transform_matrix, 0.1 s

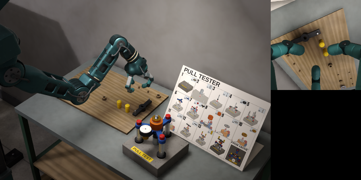R 582 -180 175, 0 -1 -100, -60 80 0, 48, tips 0 -32 136, 28 16 136, -28 16 136. Base. Camera -565 -1063 1271, 63 49 -61, 61 -79 -1
matrix: -0.799 -0.602 -0.003 0.582 -0.602 0.799 -0.008 -0.180 0.008 -0.004 -1.000 0.175; gripper: 0.048; thumb: 0.000 -0.032 0.136; index: 0.028 0.016 0.136; middle: -0.028 0.016 0.136
base: 0.000 0.000 0.000

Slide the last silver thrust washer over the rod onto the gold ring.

matrix: -0.743 -0.669 0.004 0.599 -0.669 0.743 -0.003 -0.126 -0.001 -0.005 -1.000 0.159; gripper: 0.047; index: 0.028 0.017 0.136
